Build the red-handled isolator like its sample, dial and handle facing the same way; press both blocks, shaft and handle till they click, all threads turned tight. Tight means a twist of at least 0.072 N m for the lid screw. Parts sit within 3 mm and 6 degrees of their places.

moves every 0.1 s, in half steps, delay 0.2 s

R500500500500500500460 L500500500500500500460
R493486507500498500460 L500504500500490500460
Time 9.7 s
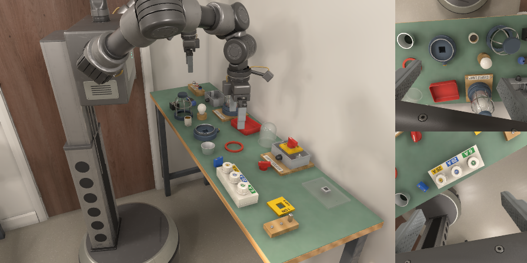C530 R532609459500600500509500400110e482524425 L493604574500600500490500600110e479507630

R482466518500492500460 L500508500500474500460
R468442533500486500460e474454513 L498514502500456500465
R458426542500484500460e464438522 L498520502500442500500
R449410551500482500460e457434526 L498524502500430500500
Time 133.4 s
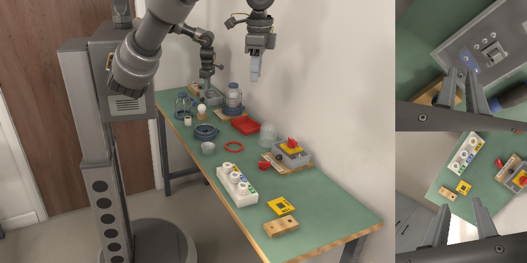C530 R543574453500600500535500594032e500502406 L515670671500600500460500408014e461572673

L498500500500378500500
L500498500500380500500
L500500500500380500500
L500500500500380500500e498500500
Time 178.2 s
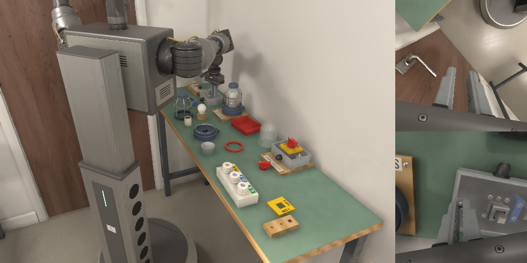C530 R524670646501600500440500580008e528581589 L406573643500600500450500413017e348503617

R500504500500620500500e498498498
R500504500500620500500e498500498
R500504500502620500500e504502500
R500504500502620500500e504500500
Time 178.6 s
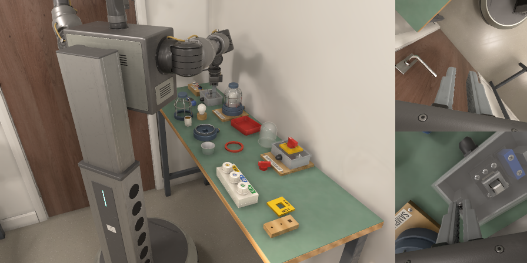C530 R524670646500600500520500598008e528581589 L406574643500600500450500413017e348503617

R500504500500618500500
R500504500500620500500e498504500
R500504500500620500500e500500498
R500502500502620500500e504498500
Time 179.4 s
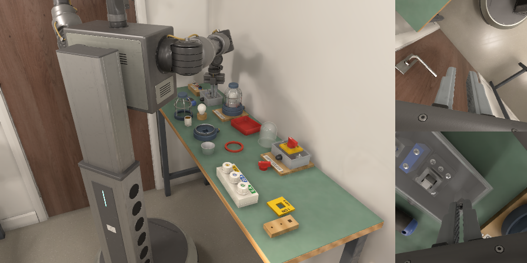C530 R524670646501600500595500467008e528581589 L406573643500600500450500414017e348502618

hold
hold
R500500500500498500510
R500500500500500500507
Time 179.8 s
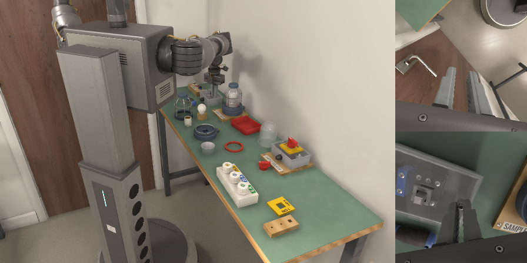C530 R524670646501600500579499439008e527583589 L406573643500600500450500413017e348502618

Re504490498
hold
R500498500500490500500
R500498500500452500500
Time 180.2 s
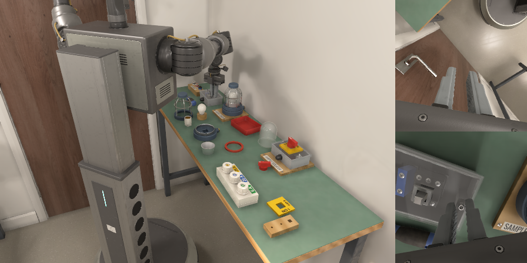C530 R524670646501600500579499439015e527582589 L406574644500600500450500413017e348502617

R500498500500408500500
R500500500500384500500
R500500500500378500500
R500500500500376500500
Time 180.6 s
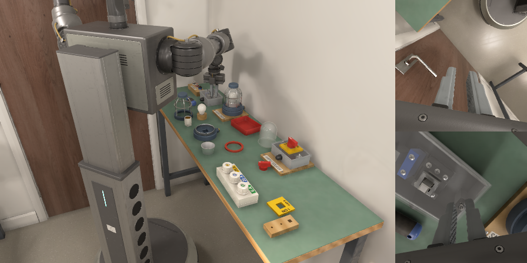C530 R524670646501600500597499477015e528580589 L406573644500600500450500413017e348503617

R500500500500380500500
R502498500500378500500
R500500500498378500500
R500500500498378500500e494498501
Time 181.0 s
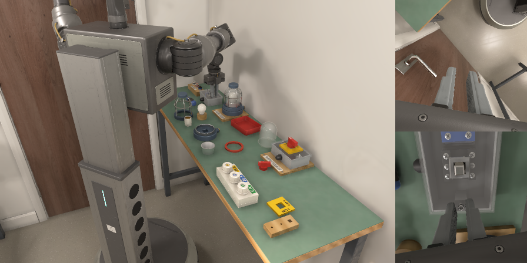C530 R524670646501600500581499559015e528576589 L406573644500600500450500413017e348503617

R498500500500378500500
R500500500500380502500e502498498
R502498498500378500500e502500500
R500500498500378500500e500506500 Le500500500
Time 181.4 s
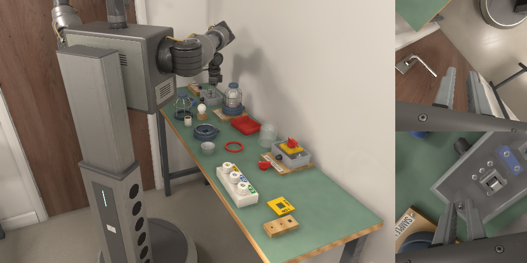C530 R524670646500600500507500600015e528574589 L406573644500600500450500413017e348503617

R500500500500378500500e500500498
R498502500498378500500e498504502
R502496502500380500500e500498500 Le500498498
R500500498500380500500e502498500
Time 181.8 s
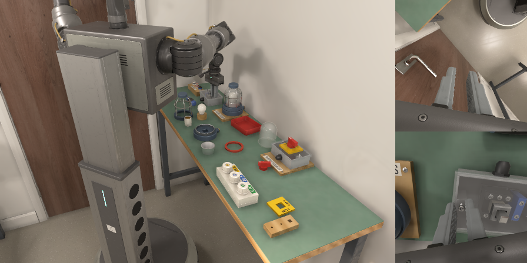C530 R524670646500600500429500570015e528574589 L406573644500600500450500413017e348503617

R502496500500378500500e500498502
R500504498500376500500e502502500
R500500500500378500500e502502498
R500500500500380500500e502498500
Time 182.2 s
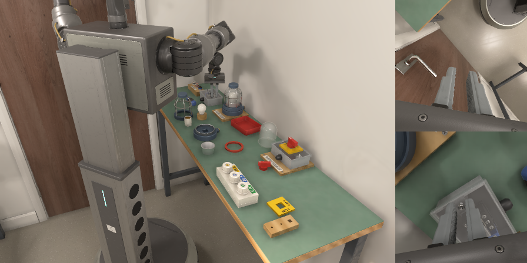C530 R524670646500600500400500491015e528574589 L406573643500600500450500413017e348502617

R500500500500378500500e500500500
R500500500498378500500e496502502
R500498500498378500500e496500502
R498502500500380500500
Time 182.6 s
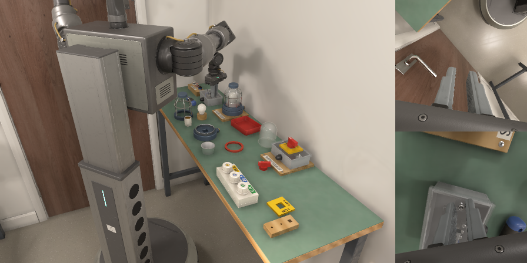C530 R524670646500600500442500419015e528574589 L406573644500600500450500413017e348502617

R500496500500386502500
R500500498500424500500
hold
R500500500500496500500
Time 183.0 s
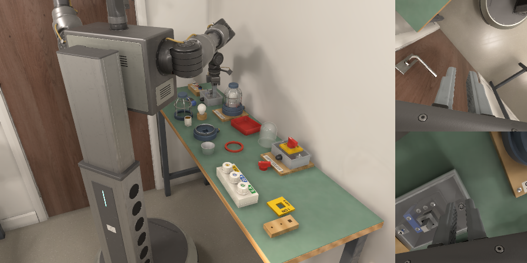C530 R524670646500600500519500402015e527571589 L406573644500600500450500413017e349503617

hold
hold
R502500498500500500486
hold
R500498500
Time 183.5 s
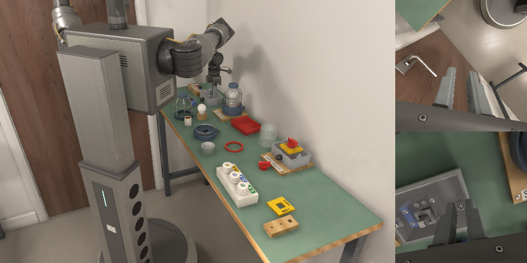C530 R524670646500600500524500403015e527570589 L406573644500600500450500413017e349503617

hold
hold
hold
hold
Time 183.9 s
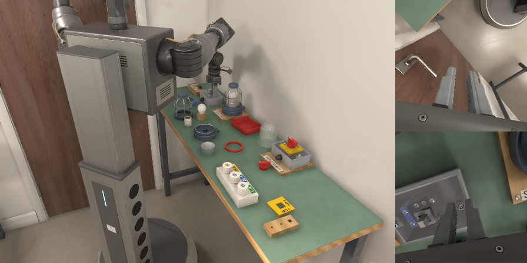C530 R524670646500600500525500403015e527570589 L406573643500600500450500413017e349503617

hold
R500502500500508500500
R500504500500520500500
R500504500500548500500
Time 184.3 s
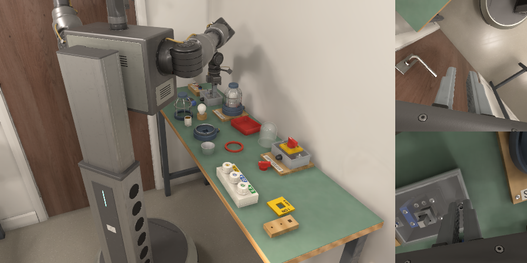C530 R524670646500600500524500403008e527570589 L406573644500600500450500413017e349503617

R500504500500584500500
R500504500500608500500
R500504500502620500500
R500504500502620500500
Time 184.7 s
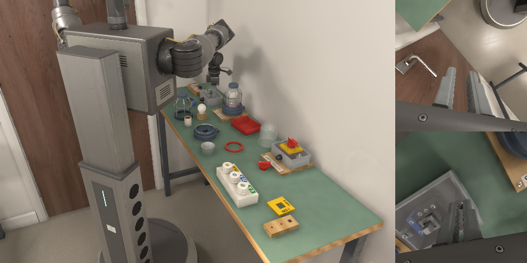C530 R524670646501600500492500400008e527573589 L406573643500600500450500413017e349503617

R500504500500620500500
R500504500500604500500
R500504498500572500500
R500504498500550500500
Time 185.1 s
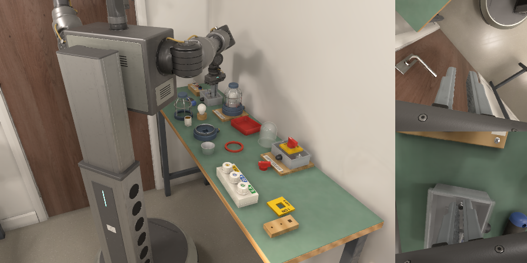C530 R524670646500600500420500440008e528578589 L406573643500600500450500413017e349503617

R500504498500542500500
R500504498500540500500
R500504498500540500500
R500504500500558500500
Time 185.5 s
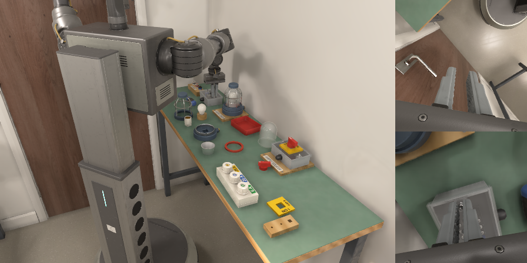C530 R524670646500600500402500478008e528580589 L406573644500600500450500413017e349503617

R500504500500586500500e500500498
R500504500500610500500
R500504498500618500500e502500498
R500504498500620500500e502498498
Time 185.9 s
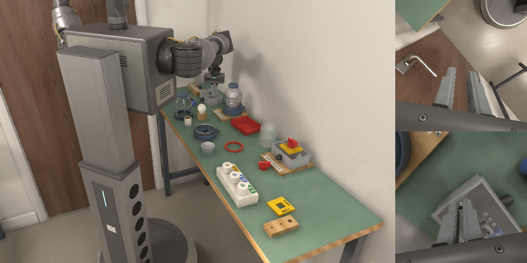C530 R524670646500600500402500521008e528581589 L406573643500600500450500413017e349503617

R500504498500618500500
R500504500500618498500e498502498
R500504500500618500500e498498502
R500504500500620500500
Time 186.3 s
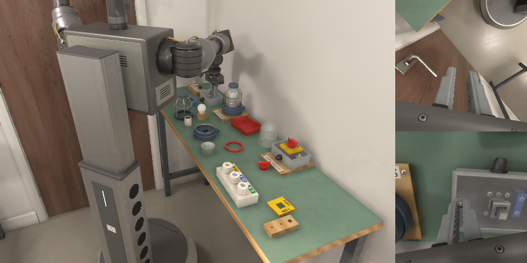C530 R524670646500600500450500587008e528582589 L406573643500600500450500413017e349503617

R500504500500620500500e500502496
R500504500500618500500e502498496
R500504500500618500500e500498496
R500502500500620500500e498502498
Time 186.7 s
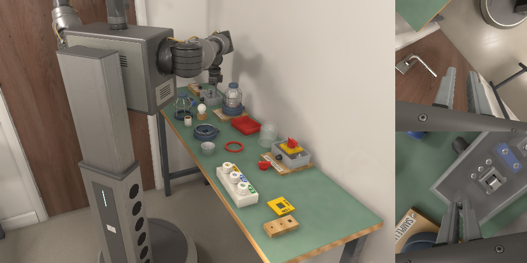C530 R524670646500600500532500595008e528582589 L406573643500600500450500413017e349503617

R500502500500620500500e500502496
R500502500500618500500e500502496
R500502500500620498500e500500496
R500502500500620498500e500500498
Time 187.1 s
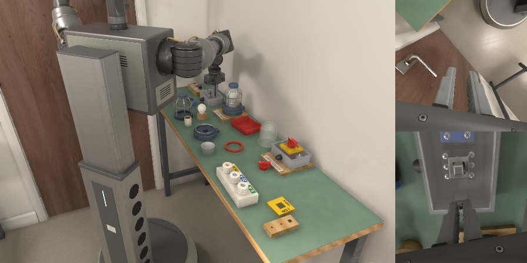C530 R524670646500600500592500540008e528581589 L406573643500600500450500413017e349503617

R500500500500620500500e500500496
R500500500502594500500
R500500500500548500500
R500498500500514500500
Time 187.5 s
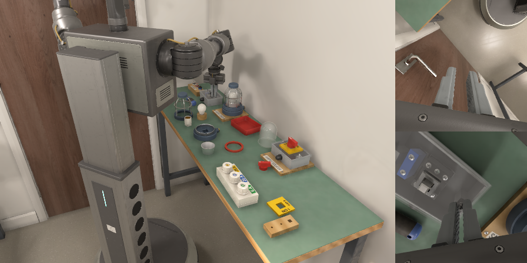C530 R524670646500600500590500457008e528581589 L406573643500600500450500413017e349504616

hold
hold
hold
hold
hold
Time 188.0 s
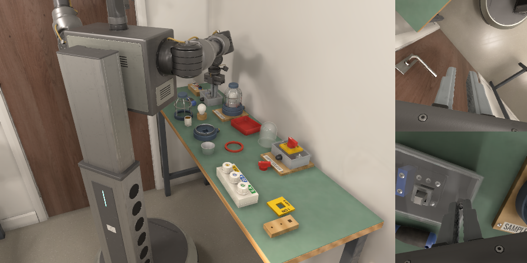C530 R524670646500600500579499439008e528582589 L406573644500600500450500413017e349503617

hold
R500496500500500500510
R500496500500500500507
hold
R500500498
R500502498500474500500
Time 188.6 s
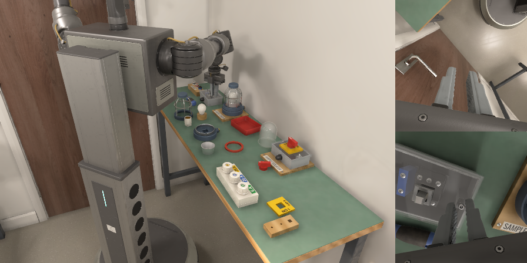C530 R524669646500600500579499439015e528582589 L406573644500600500450500413017e349503617

R500502500500428500500
R500500500500394500500
R500498500500380500500e502472500
R500498500500380500500
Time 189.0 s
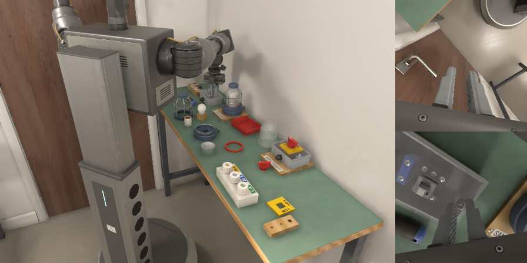C530 R524670646500600500594499467015e528581589 L406573644500600500450500413017e349503617

R500500500500378500500
R500502500500378500500
R500500500500380500500
R500500498498380500500e498496504
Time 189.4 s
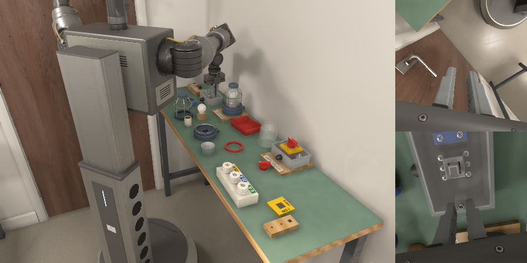C530 R524670646501600500587499550015e528576589 L406573643500600500450500413017e349503617

R500498500498380500500e498504502
R498500500500380500500e500504500 Le500500500
R500500500500380500500e500500498
R500498500500380500500e500498500
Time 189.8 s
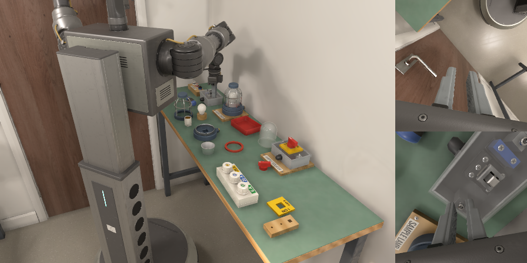C530 R524670646501600500519500598015e528574589 L406574643500600500450500413017e349504616

R500502498500380500500e502502498
R500500500500380500500e502498500
R500502500498380500500e496500502
R500502500498378500500e498502502 Le500504496
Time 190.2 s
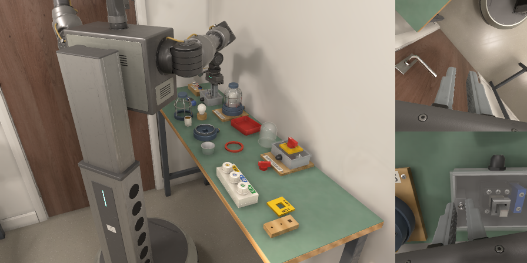C530 R524669646500600500439500579015e528574589 L406573644500600500450500413017e348503617

R500498500500380500500e502498500
R500496500500380502500e500498498
R500502498500378500500e502504498
R500500500500380500500e502500500
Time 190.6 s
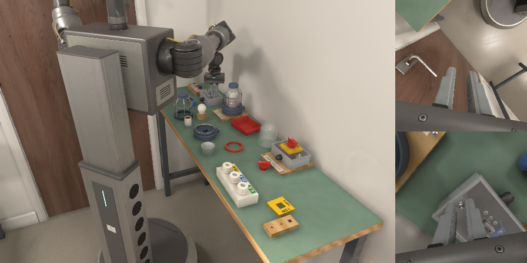C530 R524670646501600500400501505015e528573589 L406573644500600500450500413017e349503617

R500500500500378500500e502498500
R500500500498378500500e496500502
R502498500500378500500e502500500
R500500498500378500500
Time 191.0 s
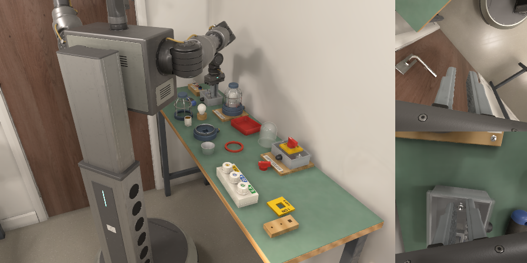C530 R524670646500600500431500428015e528574589 L406574644500600500450500413017e348503617

R500500500500380500500
R498500500498404500500
R500500500498450500500
hold
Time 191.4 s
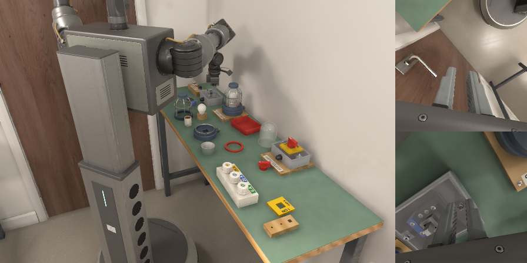C530 R524670646501600500508500400015e528572589 L406573643500600500450500413017e349503617

R500500500
hold
hold
hold
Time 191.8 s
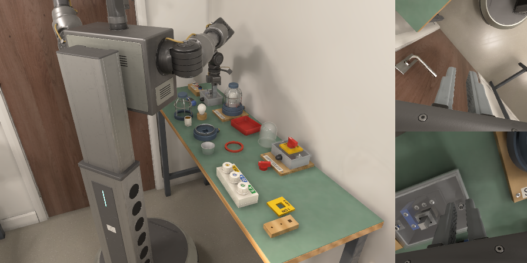C530 R524670646501600500520499402015e526570590 L406573644500600500450500413017e349503617

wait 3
R500502498500500500485
hold
R500500500
hold
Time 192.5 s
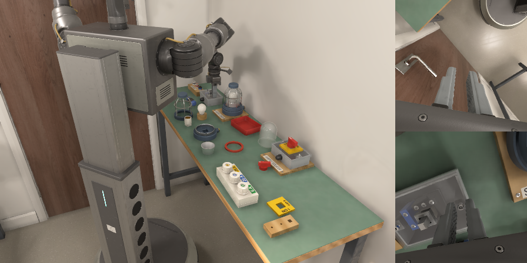C530 R524670646501600500520499402014e526570590 L406573644500600500450500413017e349503617

hold
hold
R500500500502506500500
R500502500502520500500
R500502500500548500500
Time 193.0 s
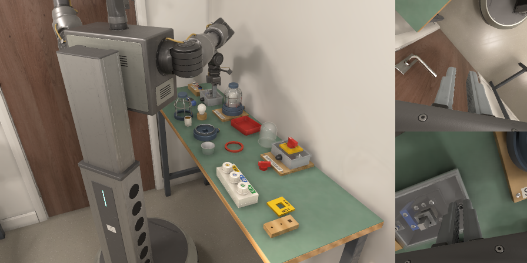C530 R524670646501600500520499402008e526571590 L406573644500600500450500413017e349503617

R500502500500582500500
R500502500500606500500
R500502500502618500500
R500502498502618500500
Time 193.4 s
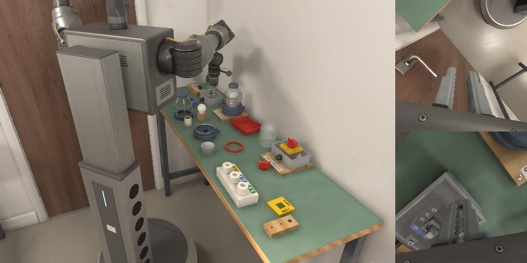C530 R524670646501600500478500402008e527573589 L406573643500600500450500413017e349503617

R500502498502620500500
R500502500500620500500
R500502500500618500500
R500502500500618500500
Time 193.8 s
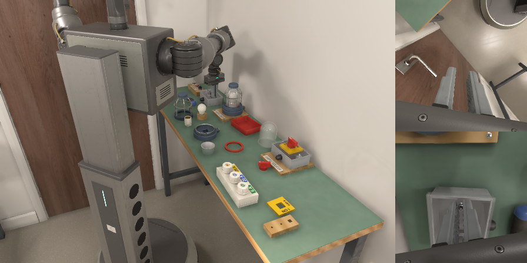C530 R524670646501600500413501451008e529578589 L406573643500600500450500413017e349503617

R500502500502618500500e504510498
R498502500502618500500e504502500
R498502500502616500500e504498500
R498502500500618500500e500500498
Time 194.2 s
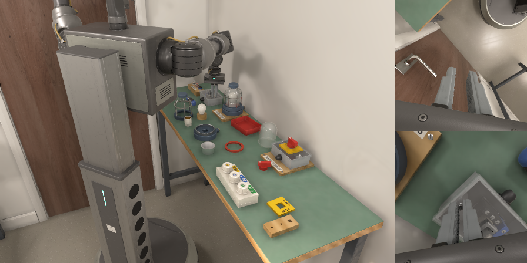C530 R524670646501600500406501533008e528582589 L406573644500600500450500413017e349503617

R500502500500618500500e498502498
R500502500500618500500e498502498
R500502500500618500500e498498498
R500502500502620500500e504500498
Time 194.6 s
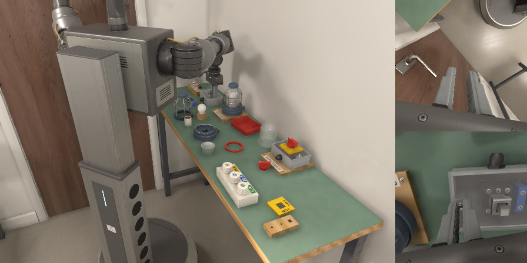C530 R524670646501600500461500592008e528582589 L406573643500600500450500413017e349504616

R500502500502616500500e504498500
R500502500500618500500
R500502500500618500500e498502498
R500502500500616500500e500498496
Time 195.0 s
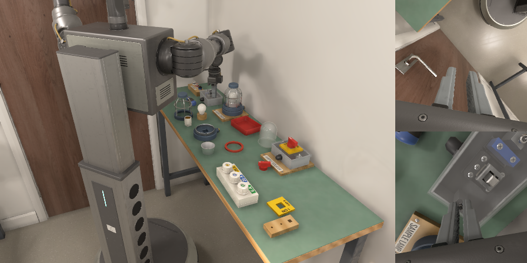C530 R524670646501600500543500590008e528581588 L406573643500600500450500413017e349503617

R500500500500618500500e500498496
R500500500500602500500
R500500500502572500500e504498500
R500500500502548500500
